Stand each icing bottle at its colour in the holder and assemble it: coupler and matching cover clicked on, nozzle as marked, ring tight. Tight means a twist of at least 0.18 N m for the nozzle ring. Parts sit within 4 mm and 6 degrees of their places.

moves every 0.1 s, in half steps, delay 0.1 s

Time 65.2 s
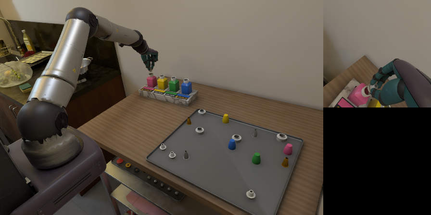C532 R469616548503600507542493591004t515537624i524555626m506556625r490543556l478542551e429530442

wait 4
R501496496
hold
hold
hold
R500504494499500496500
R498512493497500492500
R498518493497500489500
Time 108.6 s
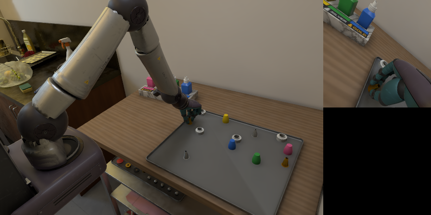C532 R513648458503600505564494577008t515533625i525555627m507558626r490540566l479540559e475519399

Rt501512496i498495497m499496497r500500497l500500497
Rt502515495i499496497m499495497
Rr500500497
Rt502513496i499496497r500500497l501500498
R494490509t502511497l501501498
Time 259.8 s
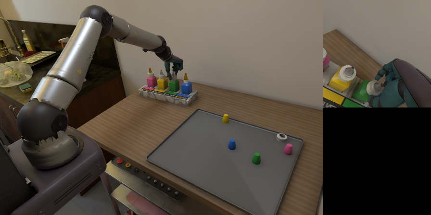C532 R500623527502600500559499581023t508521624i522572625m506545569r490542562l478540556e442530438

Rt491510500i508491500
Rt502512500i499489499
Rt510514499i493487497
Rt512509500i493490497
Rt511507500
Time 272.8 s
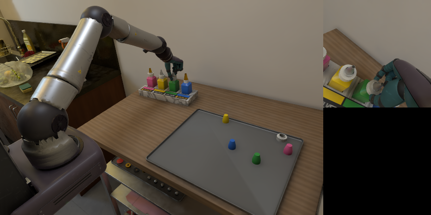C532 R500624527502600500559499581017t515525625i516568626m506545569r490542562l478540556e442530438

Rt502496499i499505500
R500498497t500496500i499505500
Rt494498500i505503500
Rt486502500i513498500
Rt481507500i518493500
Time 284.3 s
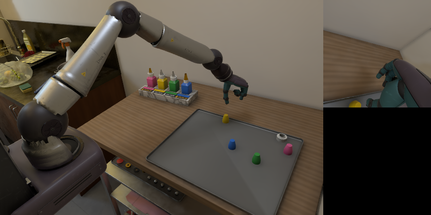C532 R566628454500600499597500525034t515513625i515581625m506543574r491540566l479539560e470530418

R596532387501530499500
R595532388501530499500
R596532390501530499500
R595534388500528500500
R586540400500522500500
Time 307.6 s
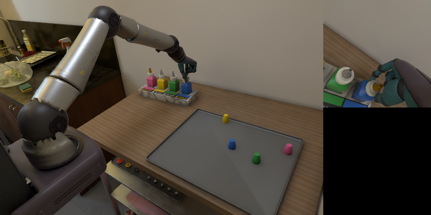C532 R516623517501600497567502574012t503527625i527564626m507545569r490542562l479541555e449531435

Rt513510497i493490496
Rt512512497i493489496
Rt511513496i494488496
hold
Rt502499499i497502499
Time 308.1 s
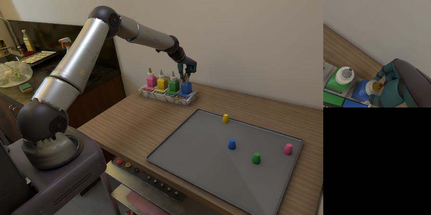C532 R516624517501600497567502574018t515523625i516567625m507545569r490542562l479541555e449531435

Rt500496500i499505500
Rt498496500i500504500
Rt493498500i506502500
Rt486502500i513497500
Rt483507500i517493500
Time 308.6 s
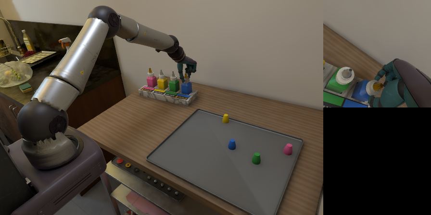C532 R516623517501600497567502574023t508520625i522571625m507545569r490542562l479541555e449531435

Rt487509500i512491500
Rt496510500i504491499
Rt505512499i496489498
Rt510513499i493487497
Rt511508500i493490497
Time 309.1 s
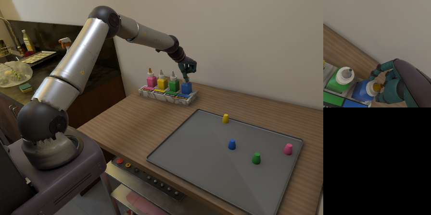C532 R516623517501600497567502574006t498531624i532561625m507545569r490542562l479541555e449531435

Rt511507500i493490497
Rt511507499i492491496
Rt512508498i492491496
Rt513508498i492491496
Rt513509497i492490496
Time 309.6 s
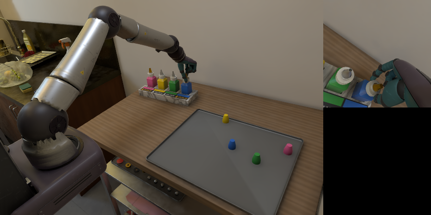C532 R516623517501600497567502574013t504527625i526564626m507545569r490542562l479541555e449531435

Rt512511497i492489496
Rt511512497i493489496
Rt509513497
Rt504500500i497501500
R500498497t501497500i499503500
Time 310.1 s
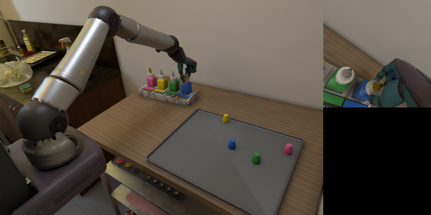C532 R516624517501600497567502574018t515523625i516567625m507545569r490542562l479541555e449531435

Rt500496500i499504500
Rt496497500i503503500
Rt489500500i510500500
Rt483505500i516495500
Rt484509500i515492500
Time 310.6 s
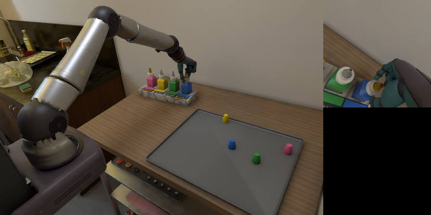C532 R516623517501600497567502574022t504521625i525570626m507545569r490542562l479541555e449531435

Rt492510499i508491499
Rt502511499i499489498
Rt509513499i494487497
Rt510512499i492487497
Rt511507500i493490497
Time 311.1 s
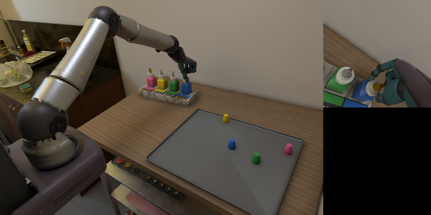C532 R516624517501600497567502574006t498531624i532560625m507545569r490542562l479541555e449531435

Rt511507500i492491497
Rt512507499i492491496
Rt513508498i492491496
Rt514509498i492491496
Rt514510497i492490496
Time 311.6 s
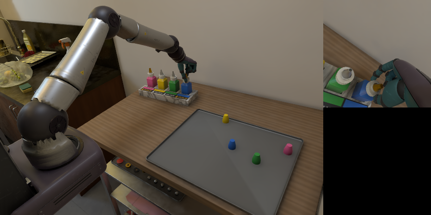C532 R517624517501600497567502574014t505526625i525565626m507545569r490542562l479541555e449531435

Rt513512497i493489496
Ri495488496
Rt508514497
Rt502498500i498502500
Rt500495500i499504500
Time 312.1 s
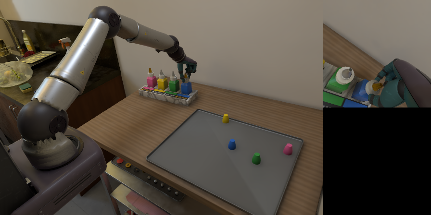C532 R516624517501600497567502574018t515523625i515568625m507545569r490542562l479541555e449531435

R500498497t498496500i502504500
Rt492498500i508501500
R500500497t485503500i514497500
Rt483508500i516492500
Rt488510499i511491499
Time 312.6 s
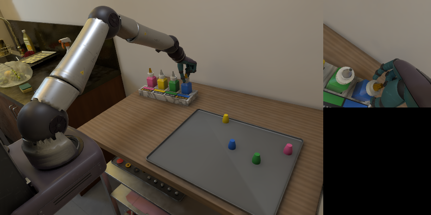C532 R516624517501600497567502574020t501522625i529568626m507545569r490542562l479541555e449531435

Rt498511499i503490499
Rt506512499i495488498
Rt510512499i492487497
Rt511507500i493490497
Rt511507500i493491497
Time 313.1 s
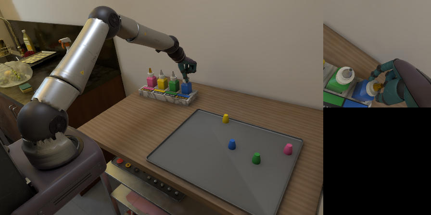C532 R516624517501600497567502574007t498531624i532560625m507545569r490542562l479541555e449531435

Rt512507499i493491496
Rt513508499i492491496
Rt513508498i491491496
Rt514509497i491491496
Rt513511497i492490496
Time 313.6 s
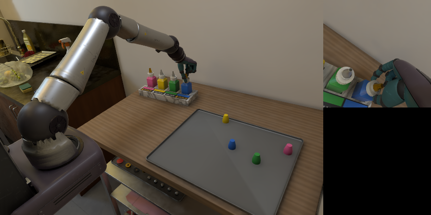C532 R516624517501600497567502574016t506525625i523566626m507545569r490542562l479541555e449531435

Rt512513497i494488496
Rt510514497i496487497
Rt503499500i496501500
Rt501496500i499503500
Rt499496499i500504499
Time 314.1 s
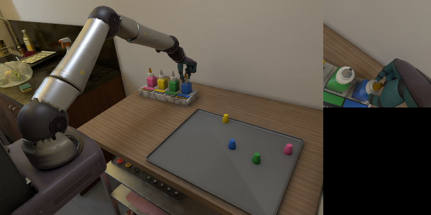C532 R516624517501600497567502574021t515522625i515569626m507545569r490542562l479541555e449531435

Rt494498499i505502499
Rt488501500i512498500
Rt483506500i516494500
Rt485509500i514492500
Rt493510500i506491500
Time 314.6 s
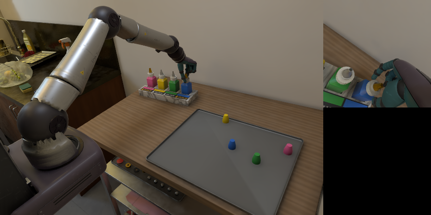C532 R516624517501600497567502574017t498524625i531566625m507545569r490542562l479541555e449531435

Rt503512500i498489499
Rt510513499i493487497
Rt512508500i493490497
hold
Rt511507500i493491497
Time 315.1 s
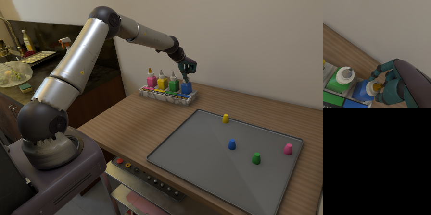C532 R516624517501600497567502574008t500530625i531561626m507545569r490542562l479541555e449531435

Rt512507499i493491496
Rt513508498i492491496
Rt513509497i491491495
Rt513510497i491490496
Rt513512497i493489496
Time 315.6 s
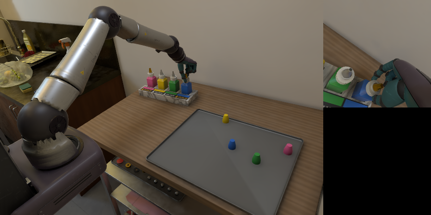C532 R516624517501600497567502574016t507524625i521566625m507545569r490542562l479541555e449531435

Rt511513497i495488497
Rt504500500i496500500
Rt502498499i498503500
Rt500496499i500504499
R500498497t497497499i503503499
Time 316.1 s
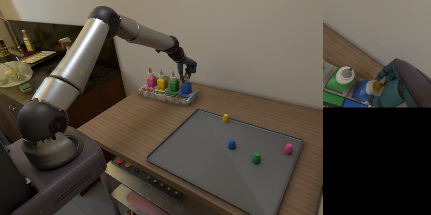C532 R516624517501600497567502574022t515521624i515570625m507545569r490542562l479541555e449531435

Rt490500500i509500500
Rt484504500i515496500
Rt484508500i516492500
Rt490509500i509491500
Rt500511500i501490499
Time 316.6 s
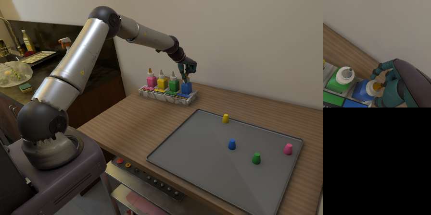C532 R516624517501600497567502574014t496526624i533564625m507545569r490542562l479541555e449531435

Rt508513500i494488498
Rt510513499i492487497
Rt511507500i493490497
Ri493491497
Rt512506499i493491496
